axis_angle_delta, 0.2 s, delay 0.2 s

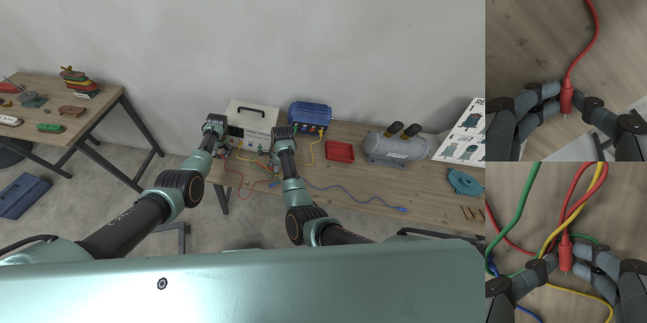R 528 -178 17, 0 -4 -100, 100 -8 0, 14, tips 0 -16 145, 12 15 146, -12 14 146. L 612 74 17, 3 2 -100, -51 86 0, 10, tips 0 14 146, 12 -14 147, -12 -13 147. Base. Camera 122 -4 722, 54 -3 -84, -5 -100 0

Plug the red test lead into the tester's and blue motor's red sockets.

right position: 0.1 0.0 -0.3; rotation: -0.02 0.90 0.44 0.1; gripper: 0.0; thumb: 0.0 0.4 -0.1; index: 0.0 -0.2 0.0; middle: 0.0 -0.4 0.0
left position: 0.0 0.0 -0.3; rotation: 0.08 0.99 -0.06 0.1; gripper: 0.0; thumb: 0.0 -1.5 -0.7; index: 0.0 1.0 -0.4; middle: 0.0 1.2 -0.5
base: 0.0 0.0 0.0
